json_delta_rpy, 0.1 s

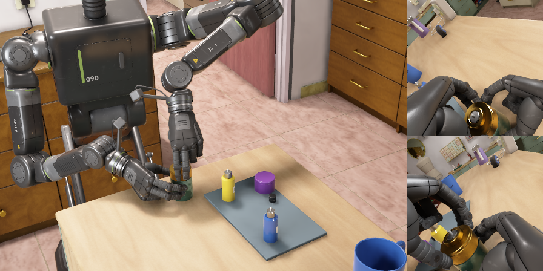R 509 93 40, 16 92 -35, 99 -17 1, 46, tips 16 14 125, 23 75 125, 5 75 125, -10 43 56, -21 42 51. L 509 99 82, -1 0 -100, -99 17 1, 45, tips 15 -15 124, 25 -76 125, 7 -76 125, -10 -40 60, -21 -40 54. Camera 1627 -186 841, -83 26 -50, 32 95 -4

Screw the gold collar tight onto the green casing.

{"right": {"grip": 0.33}, "left": {"position": {"x": -0.4, "y": -0.5, "z": -0.4}, "rotation": {"roll": 0.5, "pitch": 0.2, "yaw": -7.4}, "grip": 0.32}}
